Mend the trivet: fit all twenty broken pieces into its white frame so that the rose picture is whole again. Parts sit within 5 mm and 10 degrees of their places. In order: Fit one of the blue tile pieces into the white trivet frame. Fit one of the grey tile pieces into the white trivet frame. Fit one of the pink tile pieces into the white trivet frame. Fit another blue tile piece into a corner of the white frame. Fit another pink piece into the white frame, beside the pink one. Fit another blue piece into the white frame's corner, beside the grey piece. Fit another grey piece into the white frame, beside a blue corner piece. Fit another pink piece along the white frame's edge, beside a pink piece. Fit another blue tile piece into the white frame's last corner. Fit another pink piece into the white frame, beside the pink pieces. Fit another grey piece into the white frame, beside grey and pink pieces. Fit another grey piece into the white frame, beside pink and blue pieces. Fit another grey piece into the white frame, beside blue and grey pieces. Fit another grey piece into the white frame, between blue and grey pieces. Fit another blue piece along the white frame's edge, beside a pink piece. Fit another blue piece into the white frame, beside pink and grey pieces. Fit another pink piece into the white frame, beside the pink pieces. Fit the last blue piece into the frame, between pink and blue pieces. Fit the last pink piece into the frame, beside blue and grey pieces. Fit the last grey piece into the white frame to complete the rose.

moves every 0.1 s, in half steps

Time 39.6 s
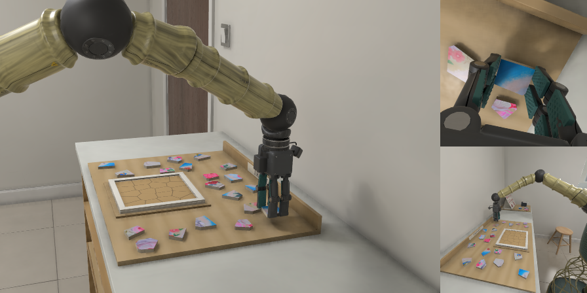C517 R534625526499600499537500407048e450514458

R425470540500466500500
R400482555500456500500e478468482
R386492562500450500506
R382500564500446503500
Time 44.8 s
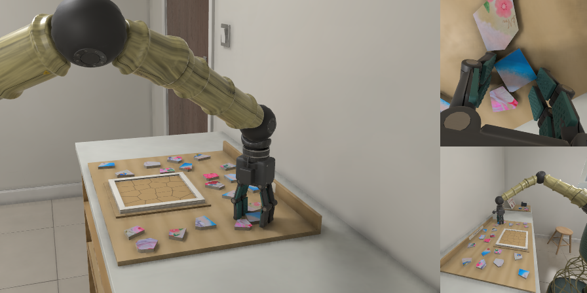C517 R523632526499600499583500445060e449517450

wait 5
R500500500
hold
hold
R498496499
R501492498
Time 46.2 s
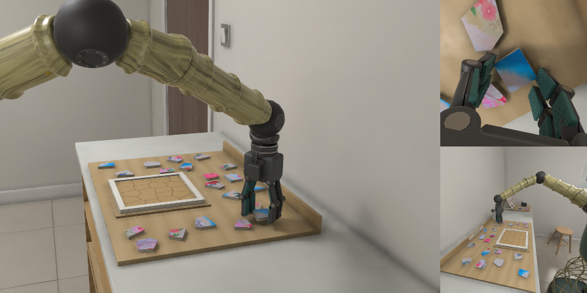C517 R528630525499600499583500445059e450518451

R557498496
R537502496
hold
R503496502
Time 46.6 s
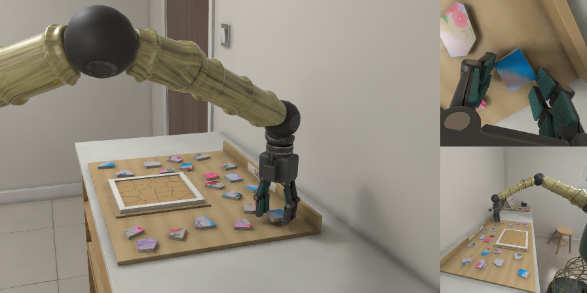C517 R537630524499600499583500445059e452522454

hold
R500500500501500498500
hold
hold
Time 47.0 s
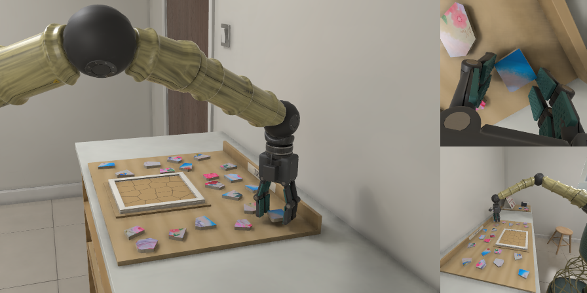C517 R537630524500600500583500445059e452522454

hold
hold
R499502502
R499506502
R499510502
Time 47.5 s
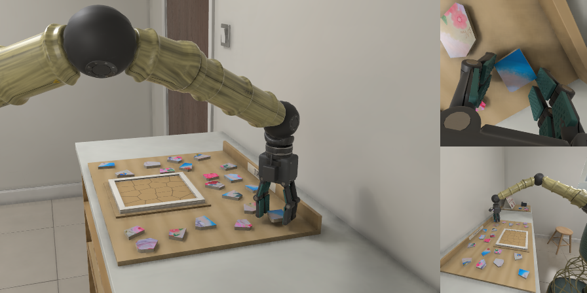C517 R537630525500600500583500445059e452522454

R499510502
R499508502
R500506500
R500502500
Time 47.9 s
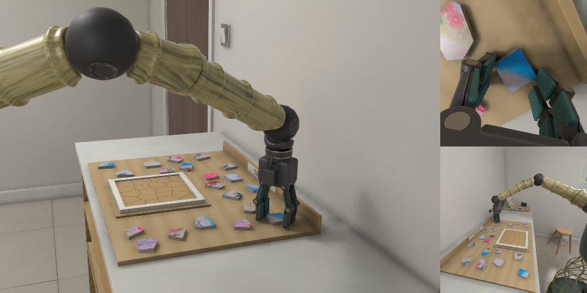C517 R537632525500600500583500445060e453523455

R500500500499500502510
R500500500500500500507
R499500502500500500500
hold
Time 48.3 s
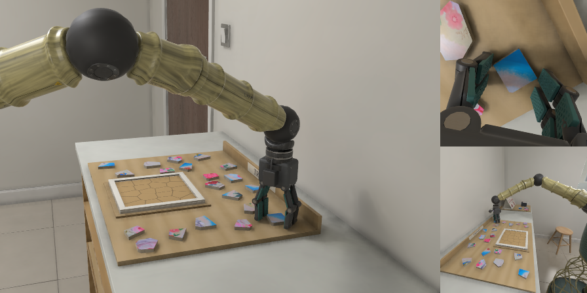C517 R537633525500600500583500445067e453523455

hold
hold
R500492500
R500482500500502500500
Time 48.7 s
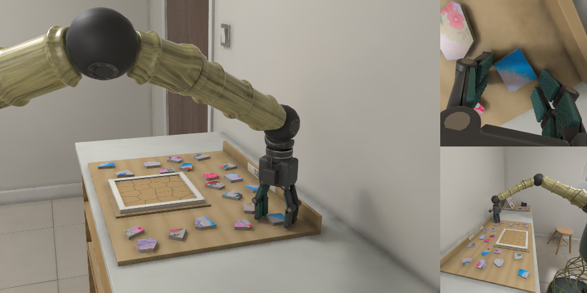C517 R537632525499600499583500445067e453523455

R499474502500506500500
R500470503500514500489
R501474506500536500500e494484508
R503480507500560500500e496482517
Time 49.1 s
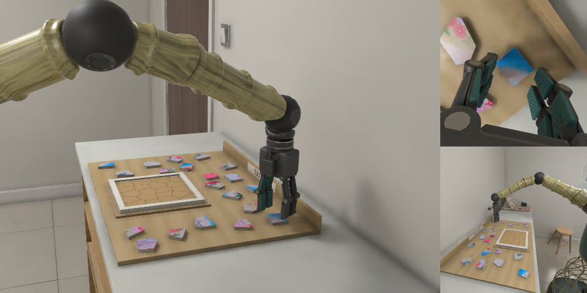C517 R537626525499600500571500429056e452520455

R504488508500572500500e498482523
R505494511500570500500e499482529
R503500507497550500500e500488524
R501500506499528502500
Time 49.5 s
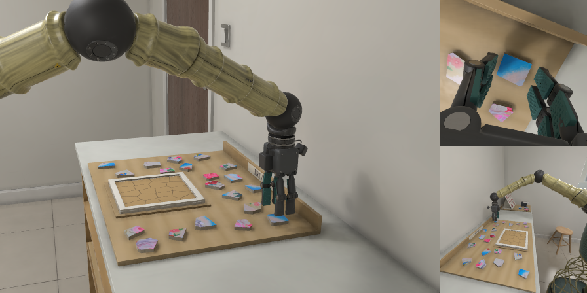C517 R538625527499600499534499406056e451516461

R499500502500512500500
hold
hold
hold
hold
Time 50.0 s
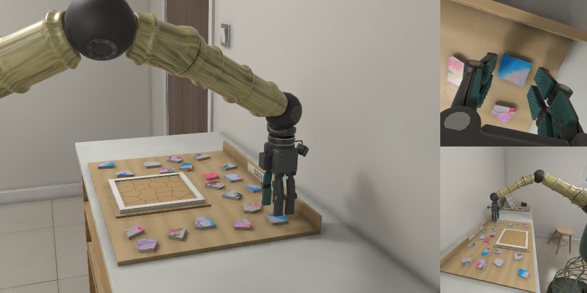C517 R538625527499600499532499405056e451516461

R500506500
R500516500
R500524500
R500528500
